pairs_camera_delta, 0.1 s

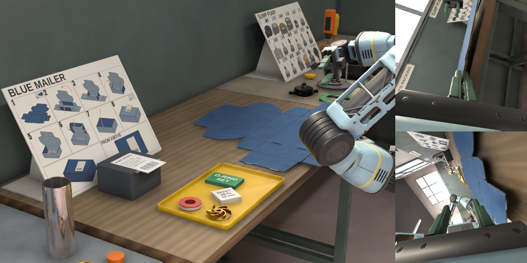R 424 -192 2047, -46 47 -75, 24 88 41, 48. L 410 42 1737, -40 -34 85, 5 92 39, 3. Base. Camera 1436, 0 -94 -34

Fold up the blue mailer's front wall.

R: position x=+0 y=+1 z=+0 | L: position x=+1 y=-15 z=-12 rotation rx=+4.0 ry=+5.7 rz=-1.1 grip=-3
